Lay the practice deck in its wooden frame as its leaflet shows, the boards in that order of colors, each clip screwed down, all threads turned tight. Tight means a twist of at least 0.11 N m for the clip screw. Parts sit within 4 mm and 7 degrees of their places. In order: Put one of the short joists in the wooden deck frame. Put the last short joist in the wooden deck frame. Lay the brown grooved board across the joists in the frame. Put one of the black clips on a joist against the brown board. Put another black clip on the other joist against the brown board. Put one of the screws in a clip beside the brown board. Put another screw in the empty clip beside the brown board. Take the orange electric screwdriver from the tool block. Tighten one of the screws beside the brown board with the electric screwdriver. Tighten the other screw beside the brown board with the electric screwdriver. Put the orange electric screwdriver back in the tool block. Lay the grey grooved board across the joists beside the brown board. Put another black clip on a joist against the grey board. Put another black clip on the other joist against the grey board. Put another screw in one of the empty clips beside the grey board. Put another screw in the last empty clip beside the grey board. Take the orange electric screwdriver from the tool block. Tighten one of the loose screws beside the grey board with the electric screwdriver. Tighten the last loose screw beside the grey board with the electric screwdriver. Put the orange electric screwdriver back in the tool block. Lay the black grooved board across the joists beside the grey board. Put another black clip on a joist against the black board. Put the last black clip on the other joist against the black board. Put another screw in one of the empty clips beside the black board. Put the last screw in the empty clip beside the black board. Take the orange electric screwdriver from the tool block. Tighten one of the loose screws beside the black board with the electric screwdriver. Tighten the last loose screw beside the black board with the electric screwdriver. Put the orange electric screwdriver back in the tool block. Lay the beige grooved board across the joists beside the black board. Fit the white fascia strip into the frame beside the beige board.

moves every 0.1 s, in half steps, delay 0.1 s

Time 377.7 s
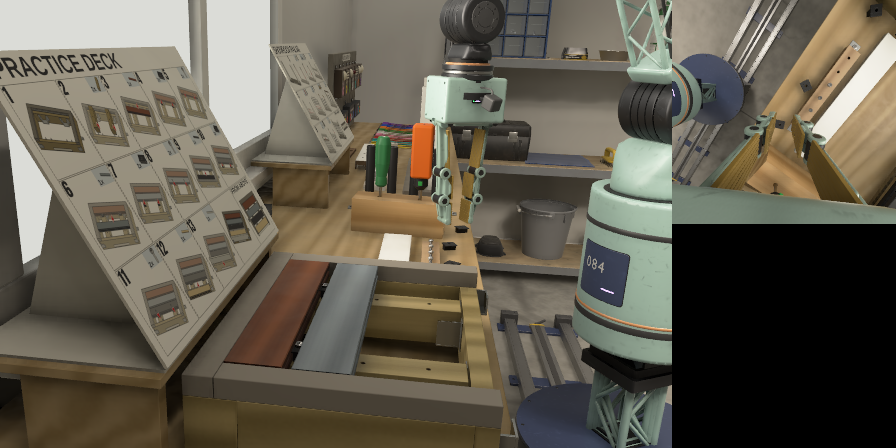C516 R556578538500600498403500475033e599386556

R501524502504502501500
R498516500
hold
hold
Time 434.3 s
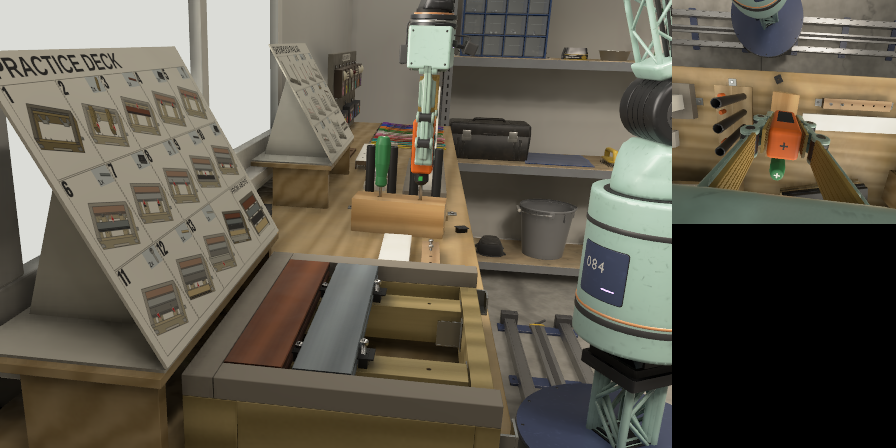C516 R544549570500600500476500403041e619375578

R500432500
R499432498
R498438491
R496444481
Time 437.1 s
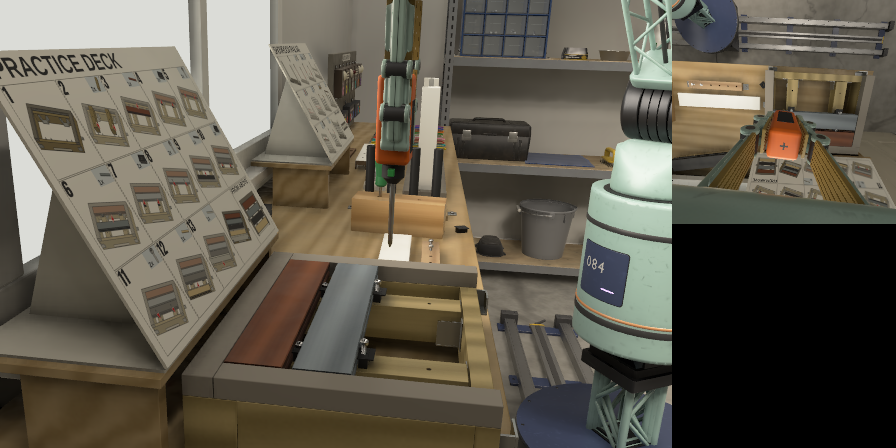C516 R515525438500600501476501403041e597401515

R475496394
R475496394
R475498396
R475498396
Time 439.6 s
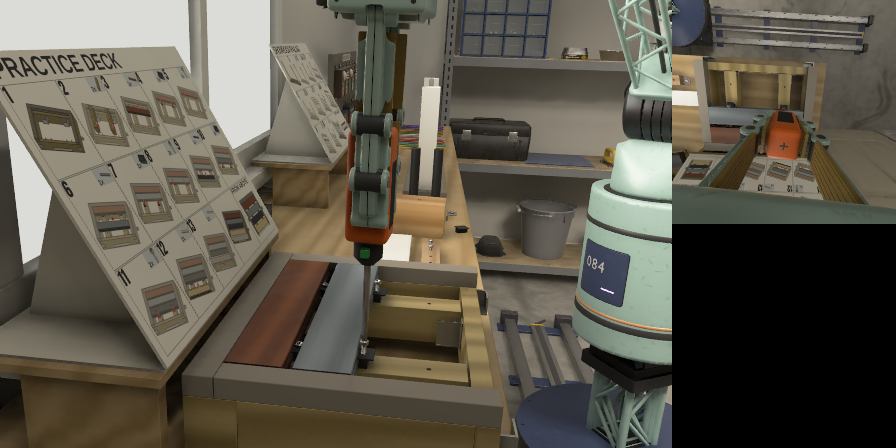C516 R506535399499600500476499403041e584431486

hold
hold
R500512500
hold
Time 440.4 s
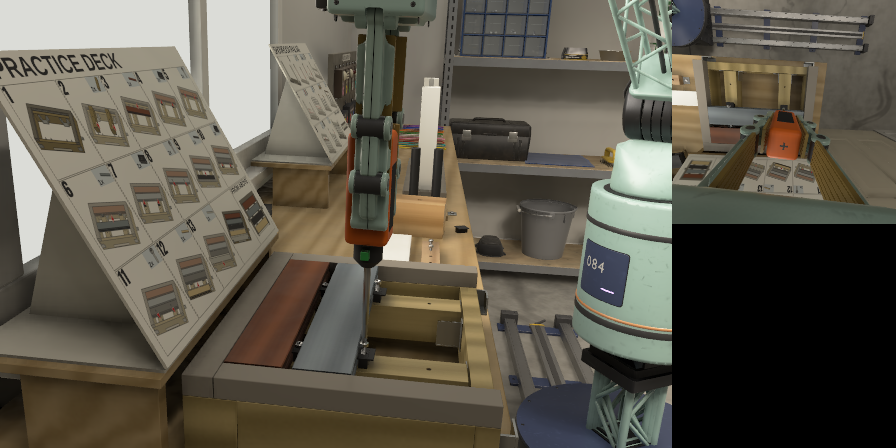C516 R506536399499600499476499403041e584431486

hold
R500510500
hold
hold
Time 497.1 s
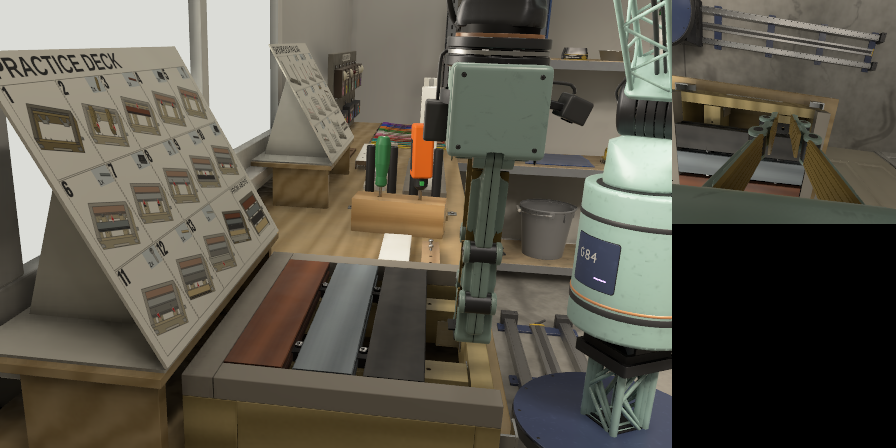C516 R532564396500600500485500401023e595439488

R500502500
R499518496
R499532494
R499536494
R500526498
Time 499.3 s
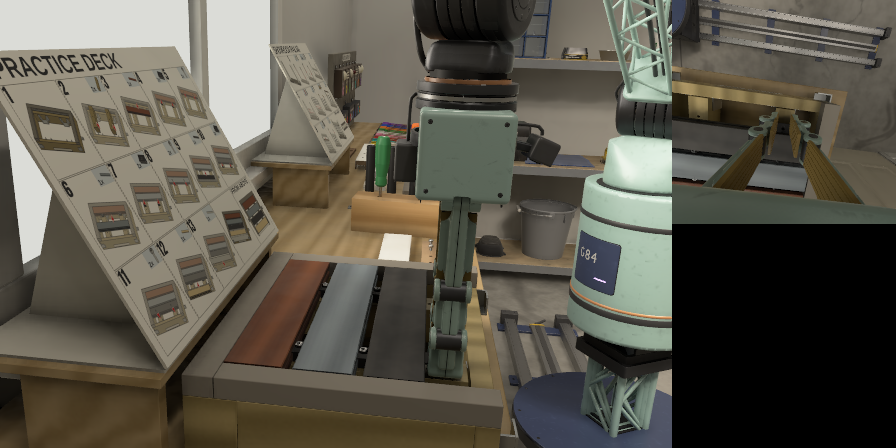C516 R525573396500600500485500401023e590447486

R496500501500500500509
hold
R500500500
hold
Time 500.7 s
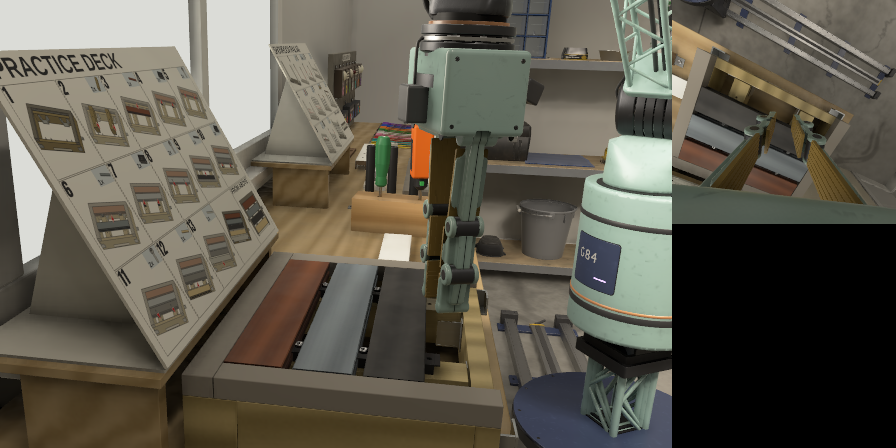C516 R528561414499600499528499404032e595425501

R514496591504444499500
R514498591504444499500
R514498589504446499500
R516496592504446499500
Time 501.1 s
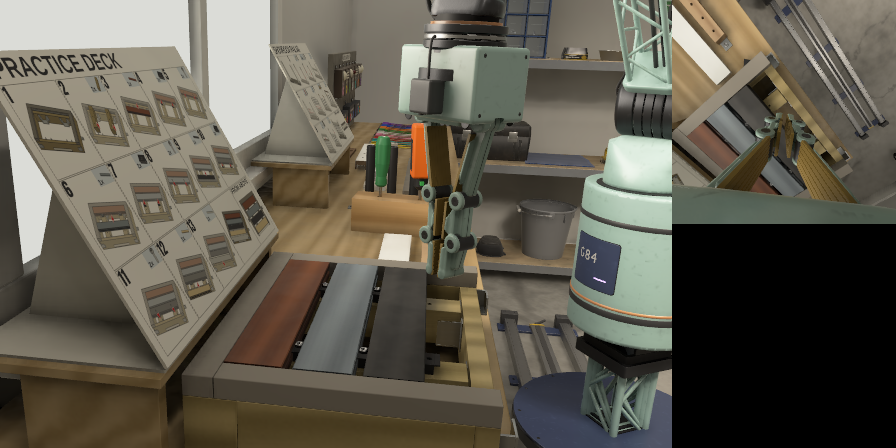C516 R531561433499600499565499424007e598413513

R516496592505444497500
R514498591505444497500
R514498591504444499500
R515502586504446499500
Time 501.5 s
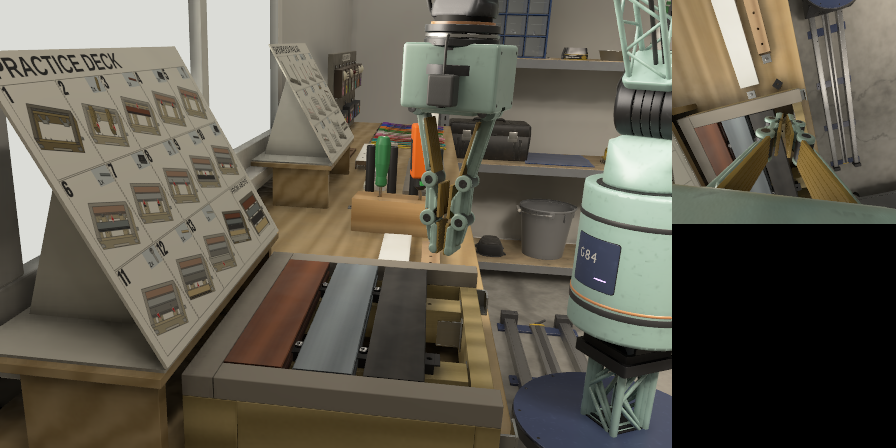C516 R535560454500600499591500458006e601404525

R511518566504460499500
R507536543502474499500
R504542519504488499500
R501534506
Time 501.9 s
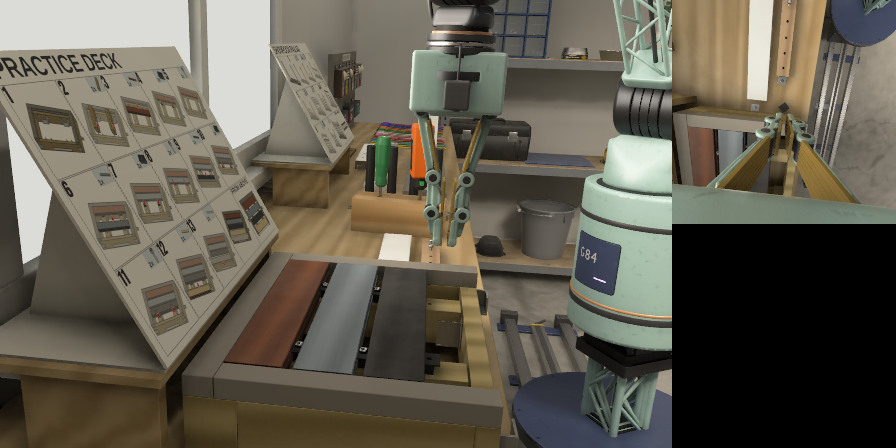C516 R537565466500600499599500484006e600402528

R500524498
R498514500
R498506500500500500500
R500502500
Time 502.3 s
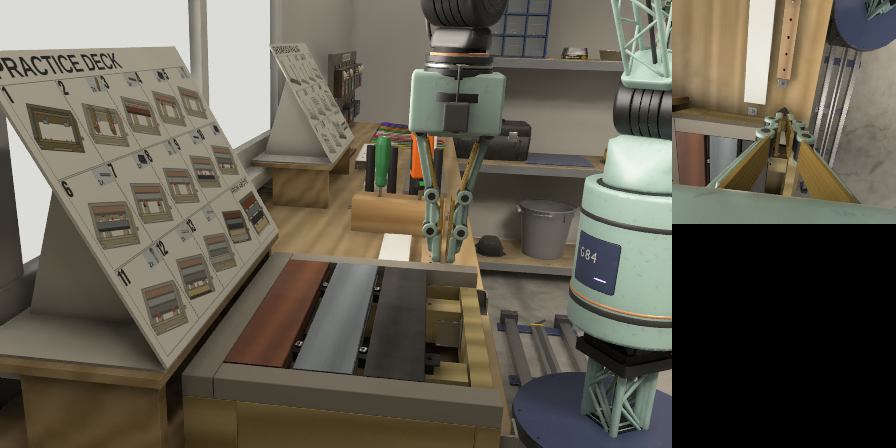C516 R537570466500600500599500484006e598404526

hold
hold
R500508500
R500520500
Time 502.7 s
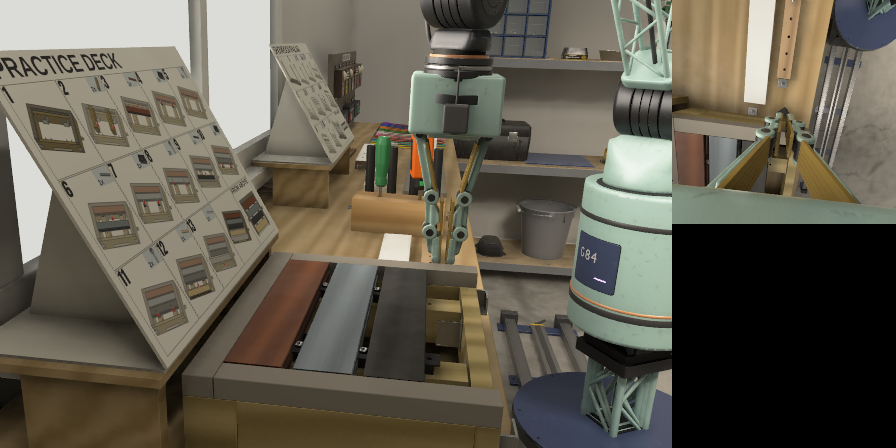C516 R537570466500600500599500485006e598404526

R500538502
R500550502
R498558500
R500558500
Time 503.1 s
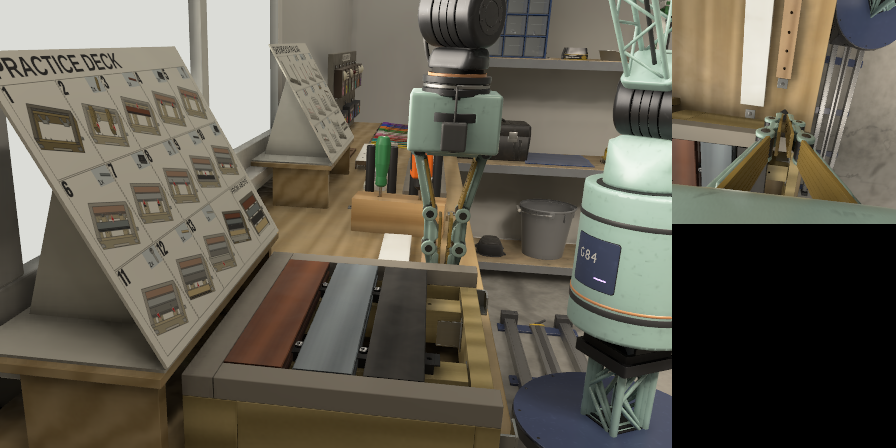C516 R537579467500600501599500485007e594409522

R500546500
R502530500
R500516500
R500508500
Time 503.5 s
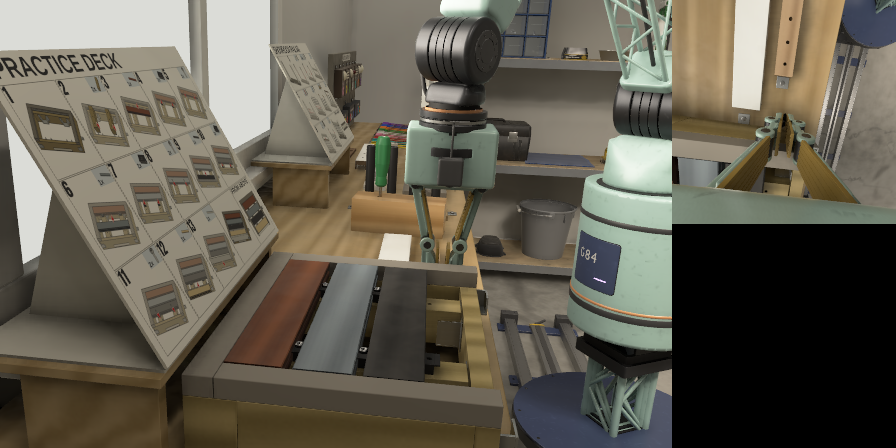C516 R537588467500600501599500484006e591413520

R500506500
hold
R500506502
R501506506
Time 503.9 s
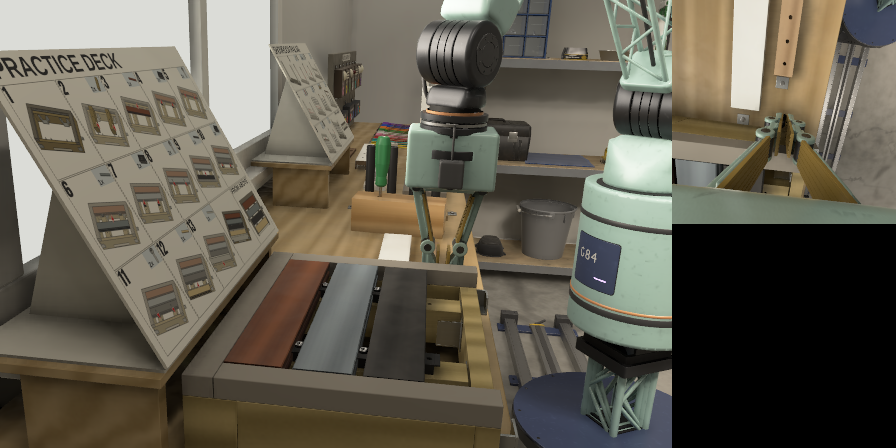C516 R537588467500600500599500485006e591413520

R501506513
R502506517
R504506519
R504506519
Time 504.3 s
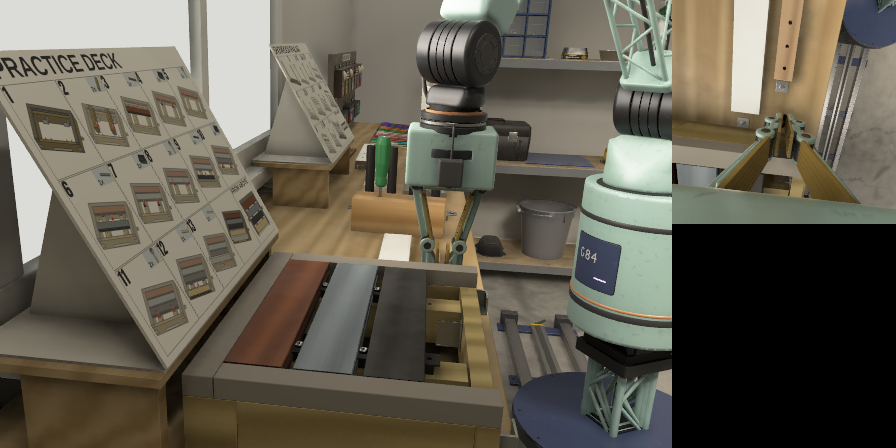C516 R537588469500600500599500484006e591412521

R504506519
R504506517
R504506519
R502506519
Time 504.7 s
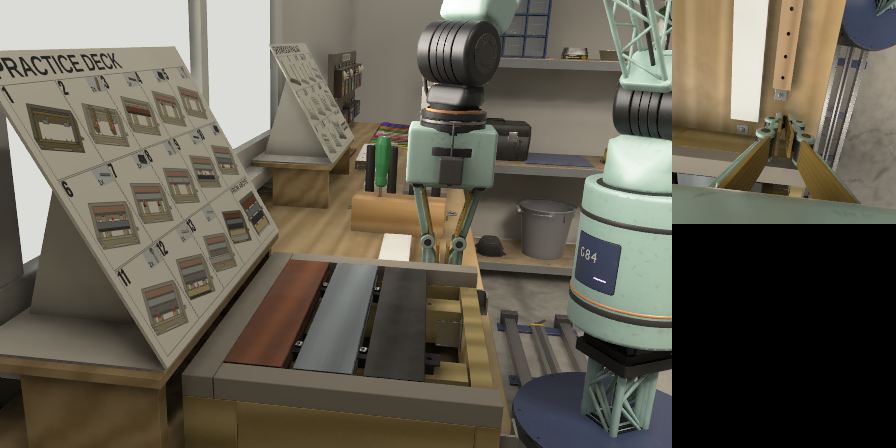C516 R538588473500600500599500484006e591410523

R503506515
R502506511
hold
hold
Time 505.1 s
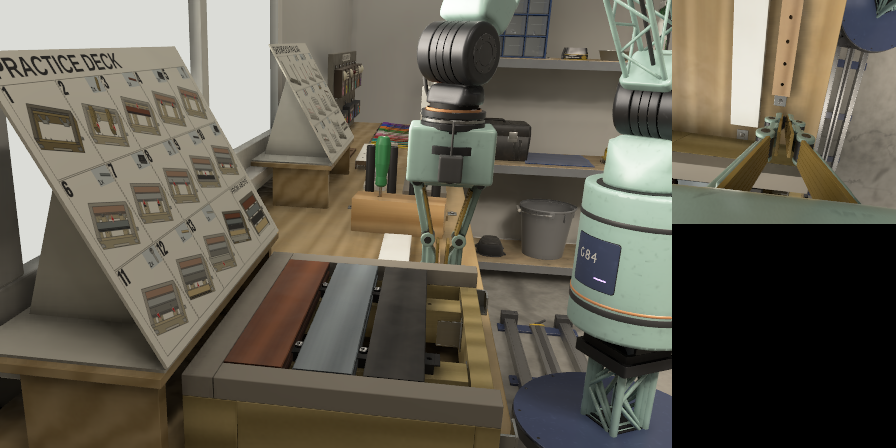C516 R538588475500600500599500485006e591410525

R502500500
R502490500
R500468500
R498448500
R498438500
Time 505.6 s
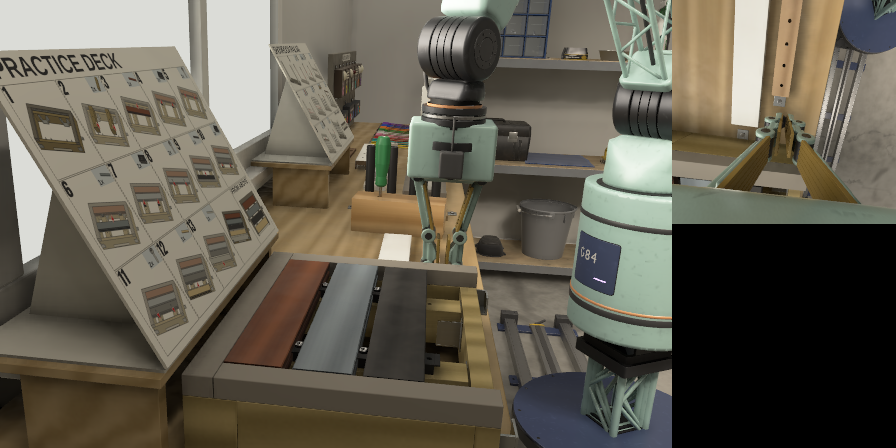C516 R538583475500600500599500484006e594406527

R500440500500500498523
R500454500
R500472500
R500490500
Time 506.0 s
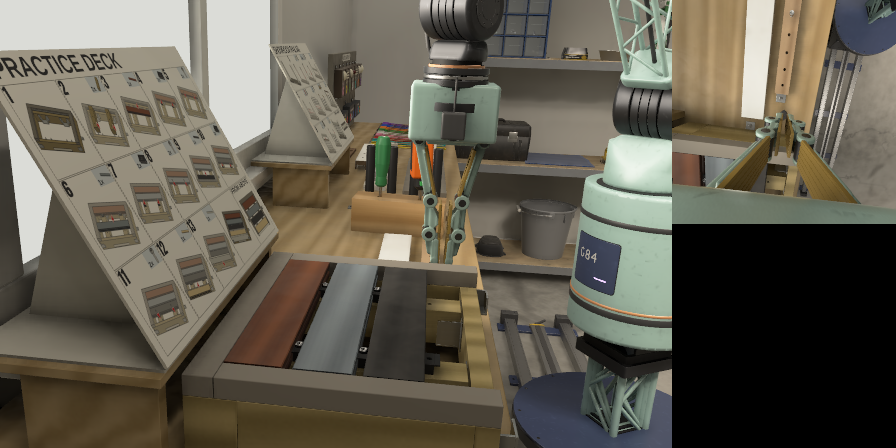C516 R538571475500600500599500485021e598402531

R500496500
hold
hold
hold
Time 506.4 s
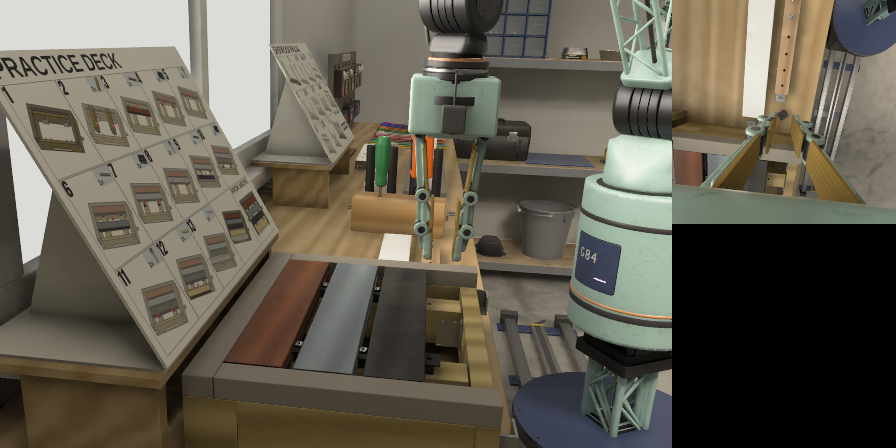C516 R538571475500600500599500485030e598402531

hold
R500502500500490500500
R498506500500478502500
R499512498500462500500
R499516496500450500500
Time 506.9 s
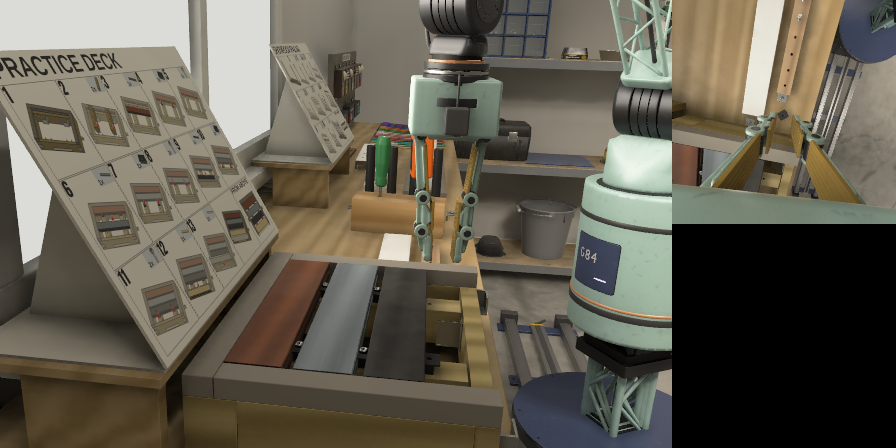C516 R538573475500600500600500506030e598402530

R497518495500444500500
R499516498500444500500
R499518498500448500500
R499520498500456500500
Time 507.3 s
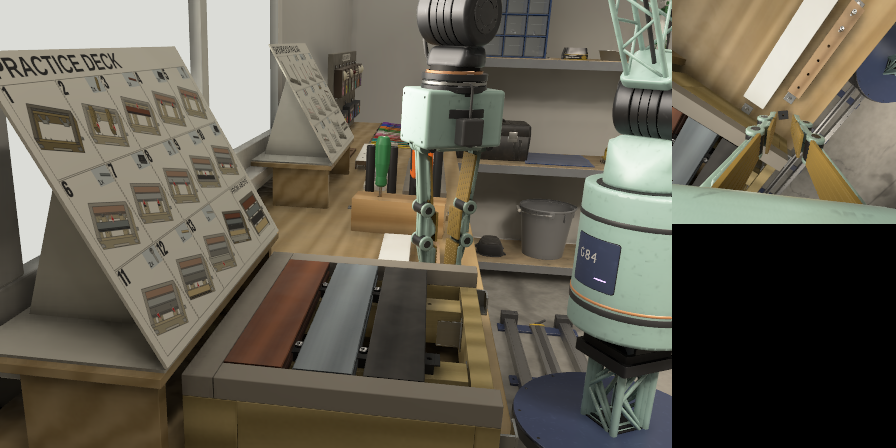C516 R538577474500600500589500545030e596404528

R498524500500470500500
R500526500500482502500
R500522500
R500514500
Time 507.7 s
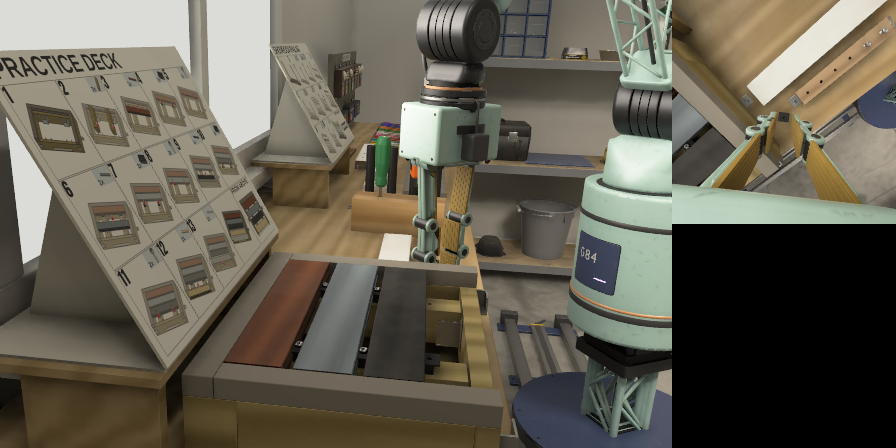C516 R537582474500600500583500556030e594407526

R500508500
hold
hold
hold
R500506500
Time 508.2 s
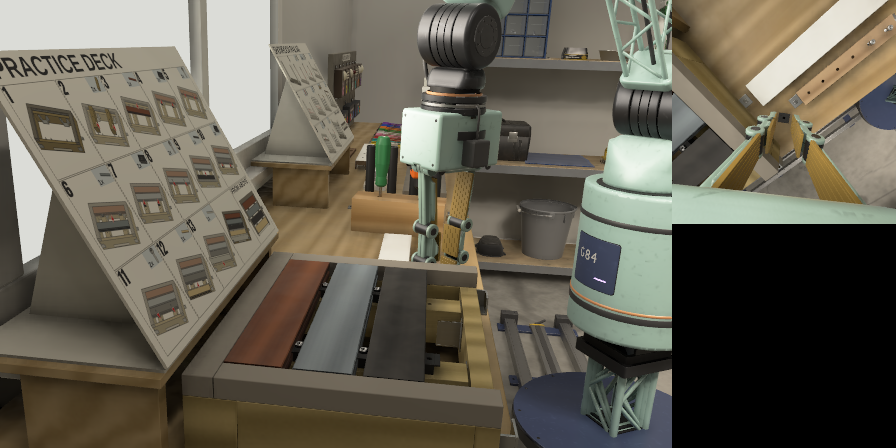C516 R538582474499600500583500555030e594407526

R500514500
R500522500
R500526502
R500524502
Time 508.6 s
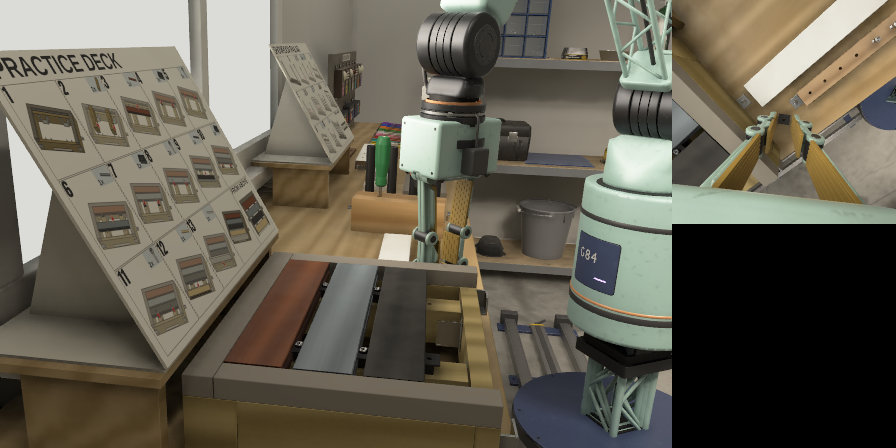C516 R537587474500600501583500555030e592410524

R500520500
R500512500
R500508500
hold
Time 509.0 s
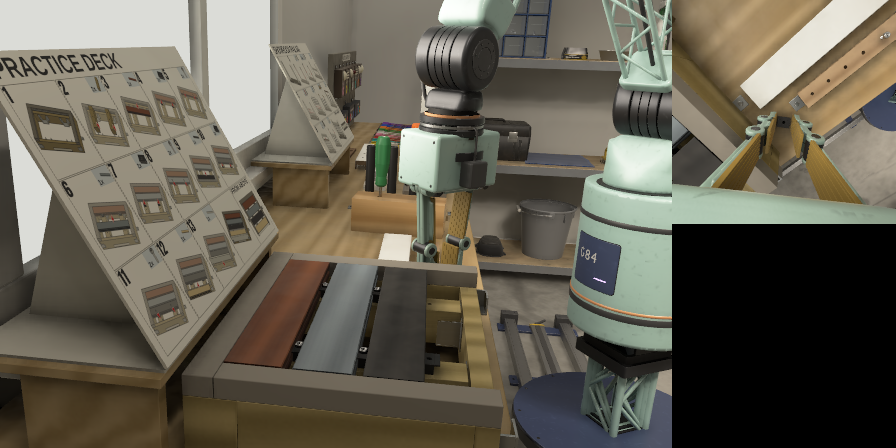C516 R537590474499600500583500555030e590411523

hold
hold
R500500500498500500470
hold
hold
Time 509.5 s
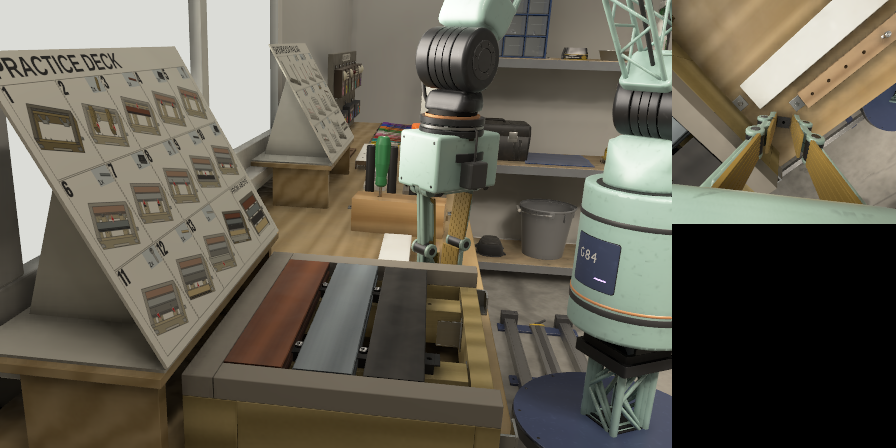C516 R537590474500600500583501555024e590411523

hold
hold
hold
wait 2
R508492494
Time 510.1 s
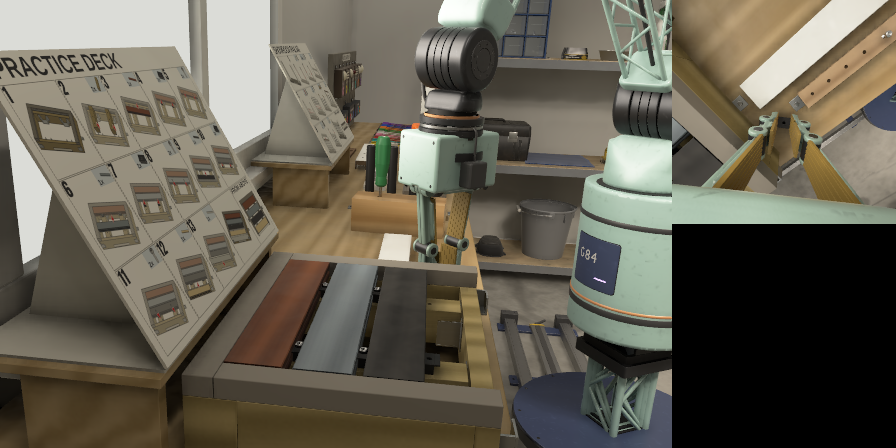C516 R538590474500600500583501555023e590411523

R517486488
R514494491
R505508497
R500512500500500498500
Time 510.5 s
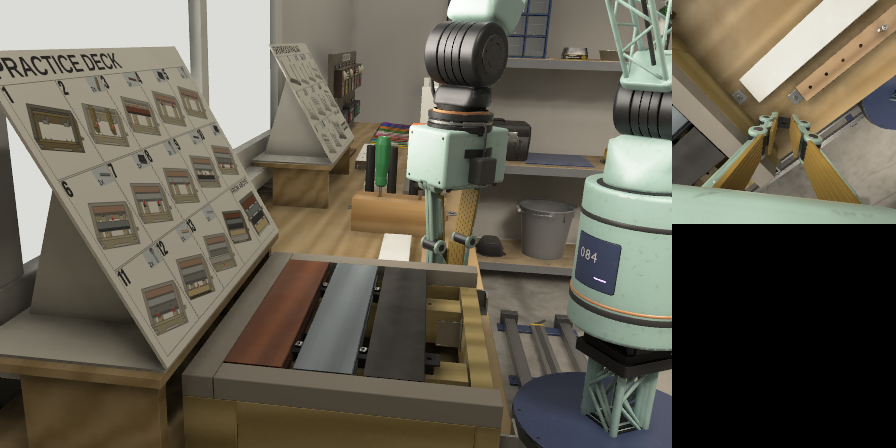C516 R540589473499600500583501555023e592410523

R500506500500500498510
hold
hold
R500500500
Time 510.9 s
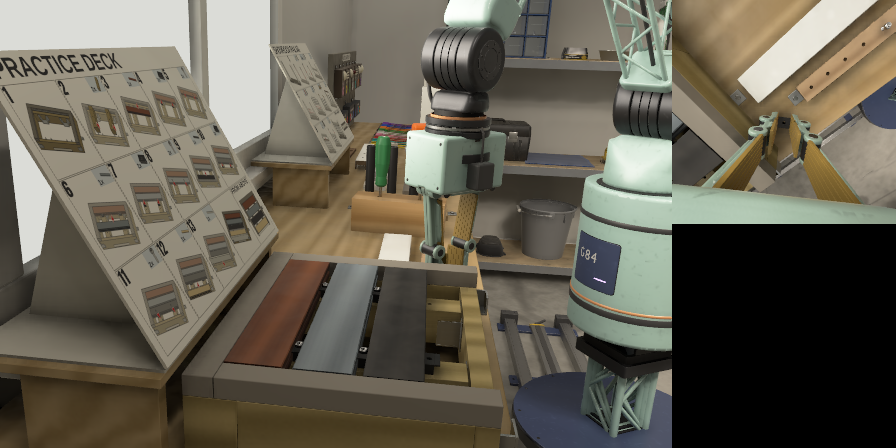C516 R540590473500600500583500555033e591411522

hold
hold
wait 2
R498474501
R497450505
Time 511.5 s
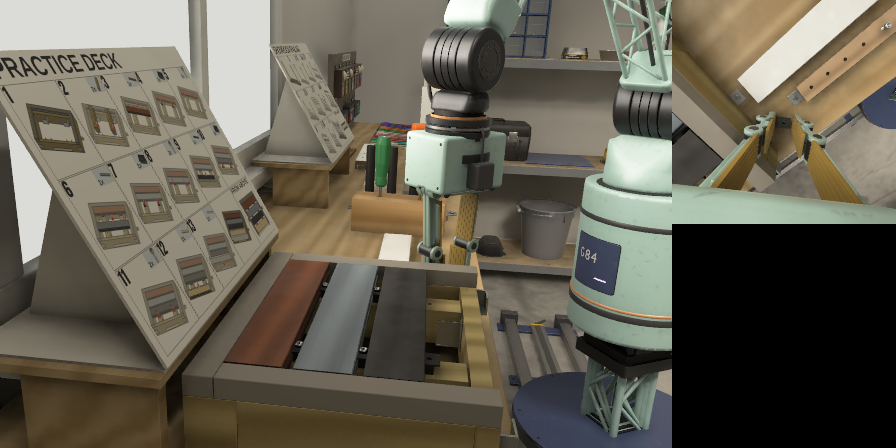C516 R540589473500600500583500555033e592410523

R493444511
R489462512
R493488511
R497510505
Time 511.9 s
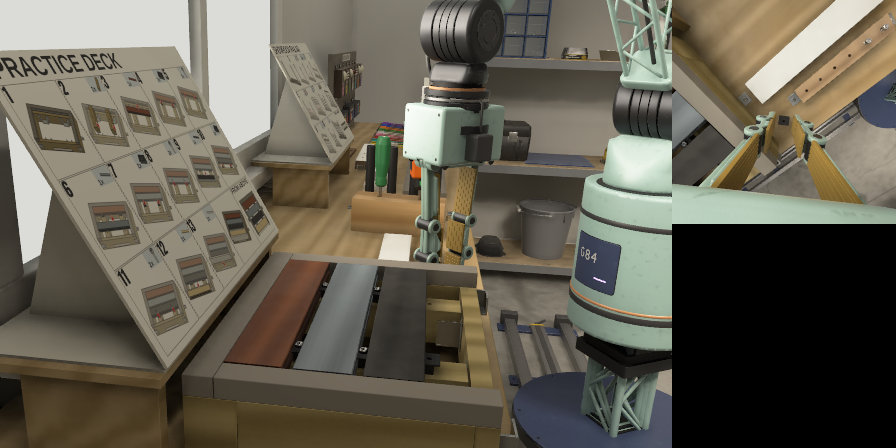C516 R538579475500600500583500555033e595406528

R500518502
R500512500
R500506500
hold
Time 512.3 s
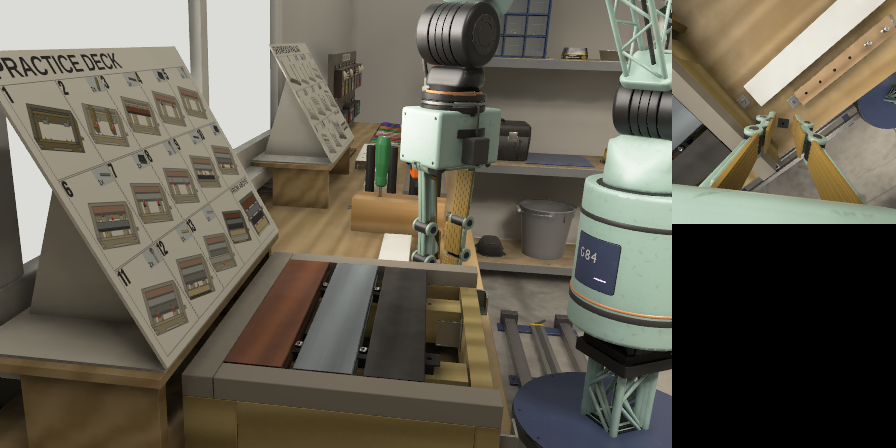C516 R538582475500600500583500555033e594407527

hold
hold
R500506500
R500514500
R500522500
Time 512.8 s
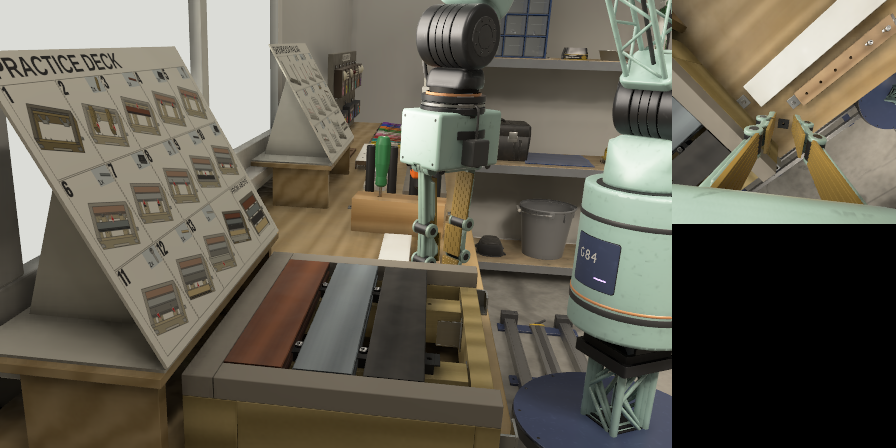C516 R538583475500600500583500555033e593408526

R501526502
R501522502
R500518500
R500512498
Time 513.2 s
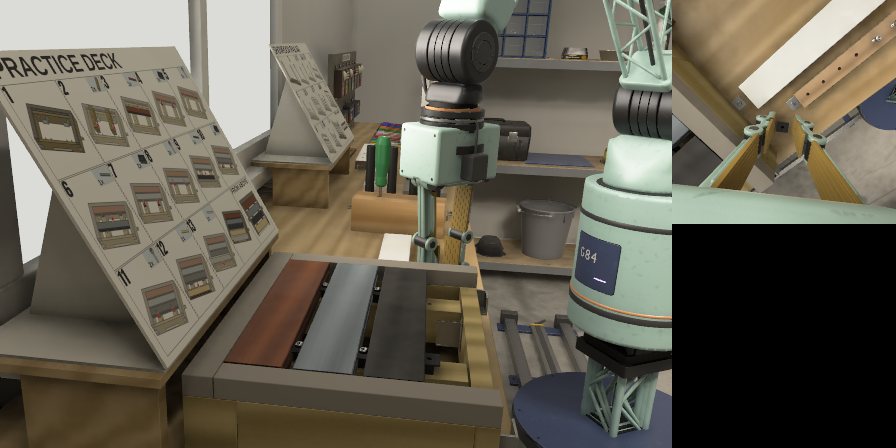C516 R538588475500600500583500555033e591410524

R500508500
R500504500
R500502500500500500467
R500500500
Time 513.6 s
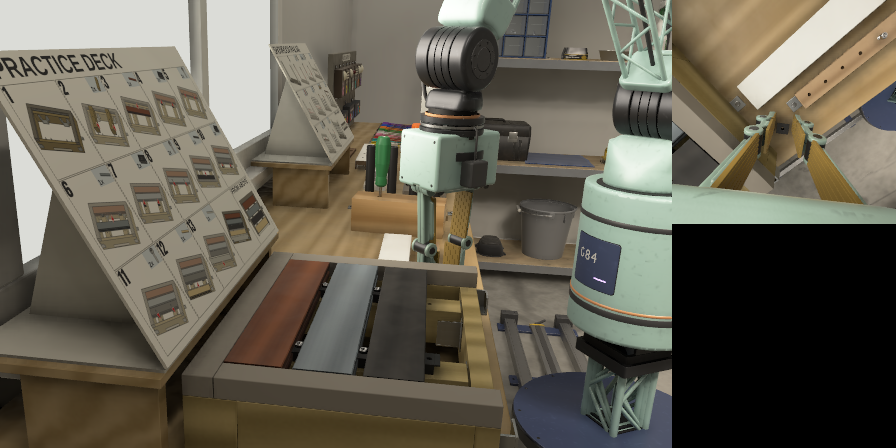C516 R538590475500600500583500555033e590411524

hold
hold
hold
hold
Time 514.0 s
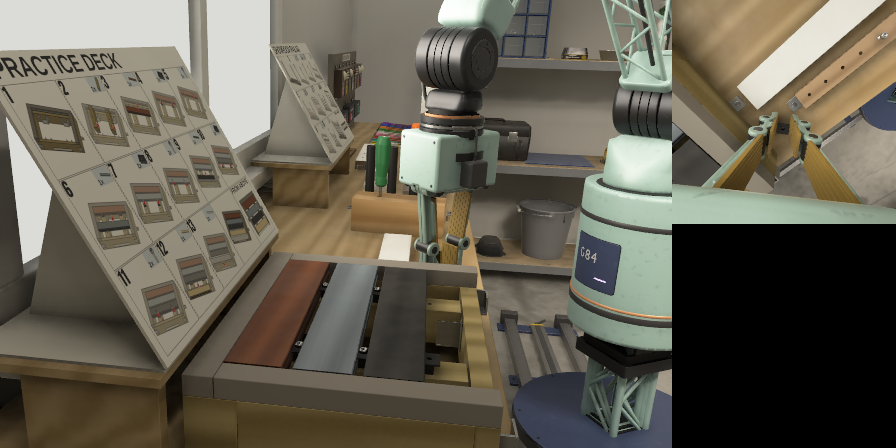C516 R538590475500600500583500555023e590411524

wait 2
R500486500
R500468500
R500442500
R500426500
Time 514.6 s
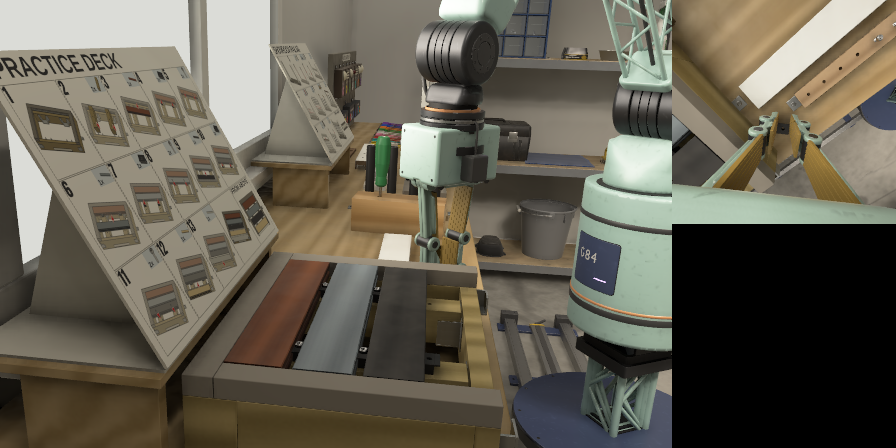C516 R538583475500600500583500555023e593407527

R500420498500504500500
R499428494500512500500
R501446488502528499500
R500466482502544499500
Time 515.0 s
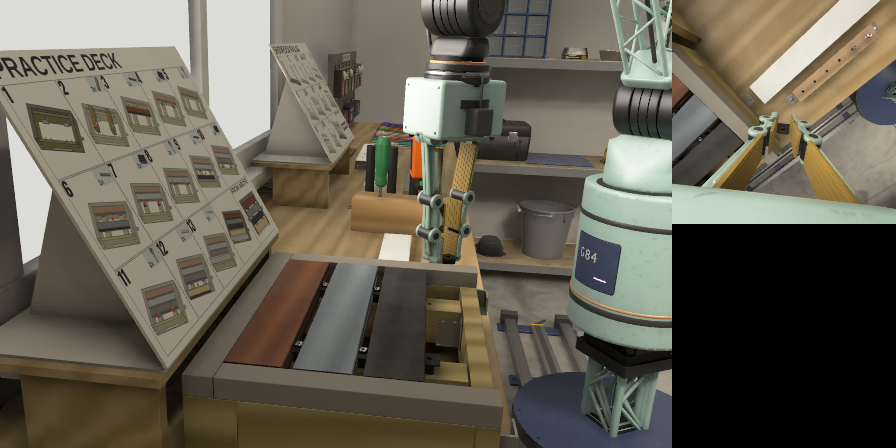C516 R538568475499600499587501549023e600400532

R500484473500552498500
R501490469500554500500
R499496467500554500500
R500500465500554500500
